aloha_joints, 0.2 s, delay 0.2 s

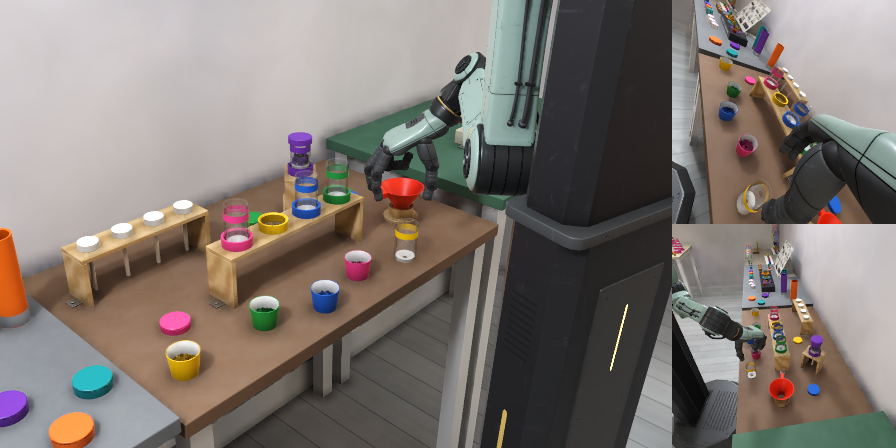R joints 37 -12 113 38 -100 -85, 367 -61 153, 0 1 -100, 57 82 1, 77, tips 19 8 149, 31 104 150, 8 104 150, -13 48 80. Torso joints 825. Camera -603 738 733, 74 -49 -47, -54 -84 2
[0.645, -0.218, 1.977, 0.666, -1.746, -1.483, 0.67, 0.019, 0.008, 0.149, 0.031, 0.104, 0.150, 0.008, 0.104, 0.150, -0.013, 0.048, 0.080, 0.825]

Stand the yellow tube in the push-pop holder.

[0.669, -0.195, 1.836, 0.643, -1.714, -1.644, 0.67, 0.019, 0.007, 0.149, 0.031, 0.104, 0.150, 0.008, 0.104, 0.150, -0.013, 0.048, 0.079, 0.825]
